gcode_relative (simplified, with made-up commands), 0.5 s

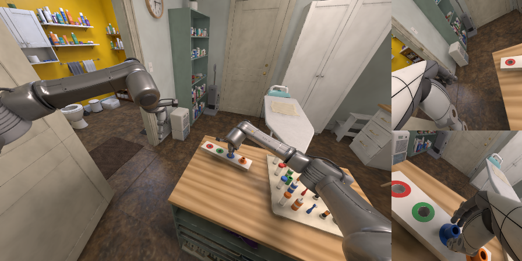R 736 -288 62, 1 -1 -100, 85 -53 1, 32, tips 15 26 134, 26 74 136, 7 75 136, -11 46 63. L 639 93 337, 0 0 -100, -100 0 0, 104, tips 9 10 133, 25 -112 135, 6 -113 135, -11 -113 131. Base. Camera 145 -8 661, 82 -7 -57, -8 -100 0

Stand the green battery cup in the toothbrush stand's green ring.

T1 G91 G1 X-41.7 Y-52.6 Z33.6 A0.0 B0.3 C-11.0 S34.6
T1 M100 (index) -1.0 0.7 0.0
T1 M100 (ring) 0.1 -2.0 5.8
T2 G91 G1 X-0.3 Y-0.2 Z0.2
